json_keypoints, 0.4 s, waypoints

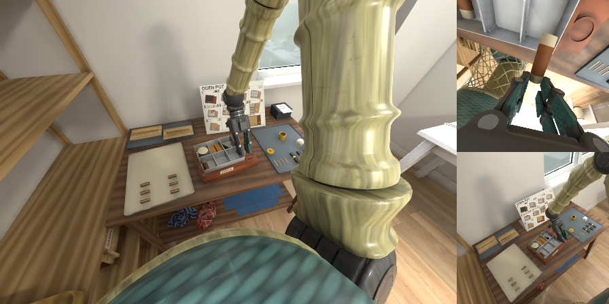R 484 -363 171, -53 8 -85, -17 -98 2, 23. Head -33 46. Camera 118 -44 652, 59 -38 -72, -54 -84 0
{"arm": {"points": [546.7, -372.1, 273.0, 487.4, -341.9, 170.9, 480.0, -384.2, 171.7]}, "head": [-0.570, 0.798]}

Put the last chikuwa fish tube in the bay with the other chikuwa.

{"arm": {"points": [626.2, -245.0, 261.2, 550.7, -212.9, 171.3, 544.7, -252.7, 171.1]}, "head": [-0.568, 0.798]}
